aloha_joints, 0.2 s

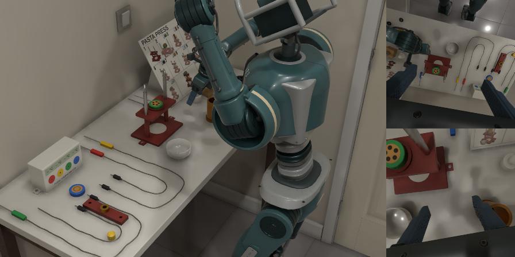R joints 89 48 -101 125 -120 75 76, 433 -157 990, 38 3 -92, 10 -100 1, 72. L joints 154 5 -113 70 -26 102 -122, 352 -7 1386, 0 0 -100, 0 100 0, 110. Torso joints 463. Base. Camera -448 1280 2021, 43 -70 -57, -85 -52 0
[2.688, 0.080, -1.975, 1.218, -0.455, 1.782, -2.123, 1.00, 1.553, 0.846, -1.756, 2.188, -2.088, 1.316, 1.334, 0.66, 0.463, 0.000, 0.000, 0.000]

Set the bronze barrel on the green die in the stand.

[2.688, 0.082, -1.976, 1.227, -0.456, 1.776, -2.121, 1.00, 1.577, 1.015, -1.802, 2.230, -2.014, 1.261, 1.157, 0.65, 0.465, 0.000, 0.000, 0.000]
